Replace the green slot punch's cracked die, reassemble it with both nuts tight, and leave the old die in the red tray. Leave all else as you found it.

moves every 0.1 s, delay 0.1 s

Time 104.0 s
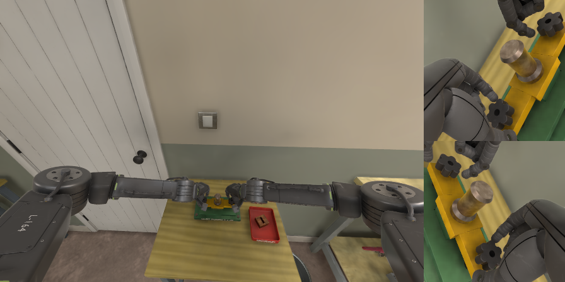C536 R523652342500600500451500587024t513514604i512565605m505536563r492534555l482533550e596577289 L492652343500600500450500413025t512487604i513435605m506464562r492466556l482467550e414576301

R508499496500496500500 L502499489500498500500
R512500498500492500500 L504499488500496500500
R517500498500488500500i501498500 L505500484500494500500
R520499493500484500500 L502500480500492500500
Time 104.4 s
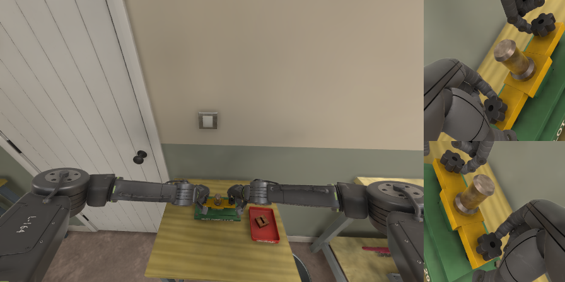C536 R526652341500600500446500584025t513514604i512567605m505536563r492534555l482533550e599574288 L492652340500600500452500412026t512487604i512433605m506464562r492466556l482467550e414577301

R519499487500482500500 L497500478500491500500
R512499482500481500500i501494500 L489499482500490500500i500505500
R502500479500480500500 L483499487500490500500i500506500
R491500483500479500500i502493501 L480500497500489500500e491500495
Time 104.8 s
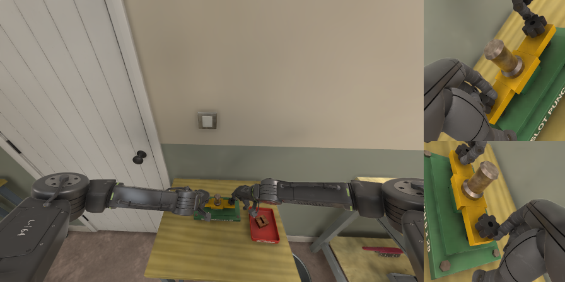C536 R531652337500600500431500572024t513514604i511566605m505536562r492534555l482533550e602569286 L491652334500600500461500408025t512487604i514434605m506464562r492466556l482467550e411580298

R483500489499478500500i502497501 L481500506500489500500i499503500
R480500501499479500500e471477524 L487501515500489500500i499501500
R482500511500480499500i501502500e472486521 L495500520500490500500i499499500
R487500520501480499500i500504500 L505500519500490500500i499496500
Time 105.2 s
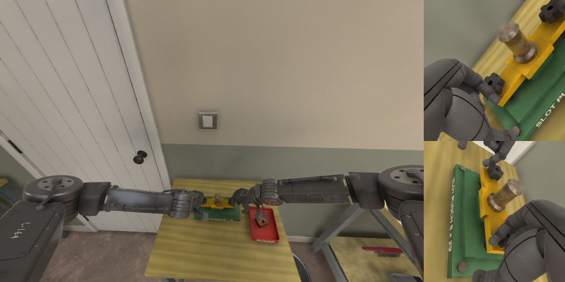C536 R527652335500600499415500553021t513514604i514559606m505536563r492534555l482533550e596563292 L486652337500600500472500404022t512487604i513441605m506464562r492466556l482467550e411580299

R493499524500481500500i499505500 L513499517500490500500i499494500
R494498521500485501500i499508500 L513494512i499494500
R494499514i497504500 L509489508i500495500
R494499504i498501500 L506486504i501497500
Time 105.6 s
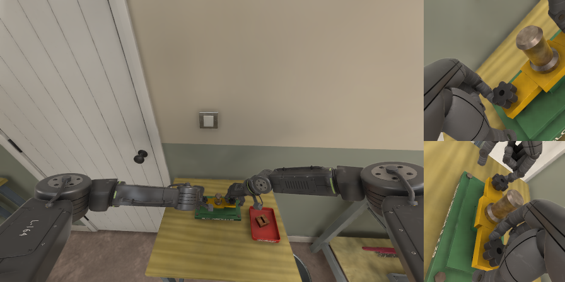C536 R525651342501600500407501536024t513514604i514566605m505536563r492534555l482533550e593569293 L489651342500600500482500402024t512487604i511436605m506464562r492466556l482467550e416580301

R495499499i498500500 L506486500501500500500
Ri499498500 L506491501i501500500
L507497504i500501500
L506500505i500502500
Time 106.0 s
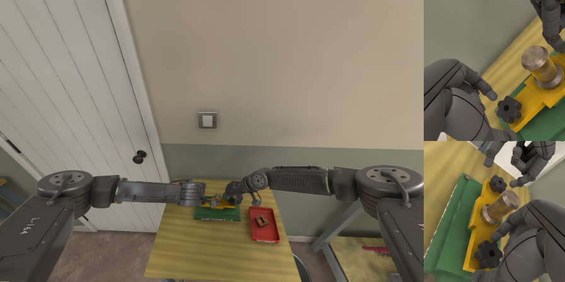C536 R523651342500600500406500534024t513514604i512566606m505536563r492534555l482533550e592569294 L491647343500600500482500402026t512487604i512433605m506464562r492466556l482467550e417579302

hold
R500499499
hold
hold
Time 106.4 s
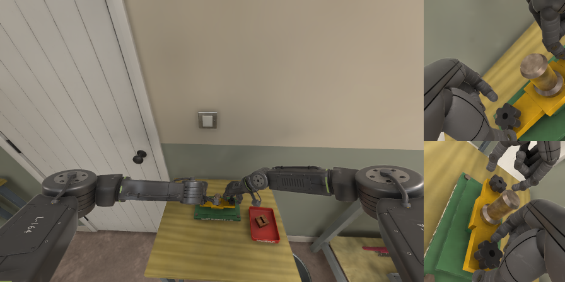C536 R523652342500600500406500534024t513514604i512565606m505536563r492534555l482533550e592569293 L492647344500600500483500402025t512487604i512435605m506464562r492466556l482467550e417579302

hold
R500500499500508500500 L500502499500501500500
R500500499500515500500 L500505499500502500500e502499501
R500499499500521500500 L500507499500503500500
